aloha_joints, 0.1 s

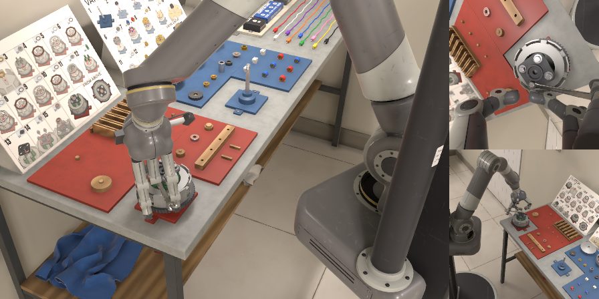R joints -23 22 29 118 -60 48 -96, 470 324 122, 37 -6 -93, -91 17 -38, 14, tips 0 -20 158, 30 122 158, 0 18 160, -30 119 162. Torso joints 753. Base. Camera -367 689 862, 65 -45 -61, -57 -82 1
[-0.401, 0.379, 0.506, 2.061, -1.056, 0.834, -1.677, 0.09, 0.000, -0.020, 0.158, 0.030, 0.122, 0.158, 0.000, 0.018, 0.160, -0.030, 0.119, 0.162, 0.753, 0.000, 0.000, 0.000]

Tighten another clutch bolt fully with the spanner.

[-0.503, 0.460, 0.440, 1.921, -1.058, 1.050, -1.443, 0.09, 0.000, -0.020, 0.158, 0.030, 0.123, 0.158, 0.000, 0.018, 0.161, -0.030, 0.124, 0.156, 0.753, 0.000, 0.000, 0.000]
